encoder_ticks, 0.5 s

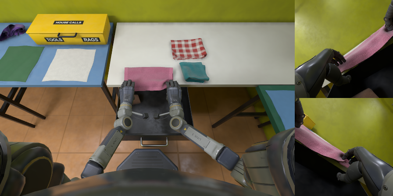R joints 85 22 -132 77 -97 -43 126, 509 -122 776, 75 4 -66, 66 3 75, 48, tips 15 17 124, 21 79 125, 4 80 125, -13 77 122, -28 90 109. L joints -1 -9 -20 76 -133 -25 134, 509 85 779, 74 -3 -67, -67 4 -74, 47, tips 15 -15 124, 21 -77 125, 4 -78 126, -13 -77 122, -28 -90 109. Torso joints 603. Base. Head 0 62. Camera 96 -1 1445, 47 0 -88, 0 -100 0
3014,2294,542,2919,940,1559,3485,48,15,17,124,21,79,125,4,80,125,-13,77,122,-28,90,109,2034,1946,1823,2917,538,1763,3571,47,15,-15,124,21,-77,125,4,-78,126,-13,-77,122,-28,-90,109,603,0,0,2048,2047,2754

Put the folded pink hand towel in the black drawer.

3005,2291,558,2919,934,1562,3485,34,15,23,124,21,71,125,4,71,125,-13,66,122,-28,90,109,2039,1951,1818,2924,554,1771,3553,31,15,-23,124,21,-68,125,4,-67,126,-13,-67,122,-28,-90,109,602,0,0,2048,2047,2753
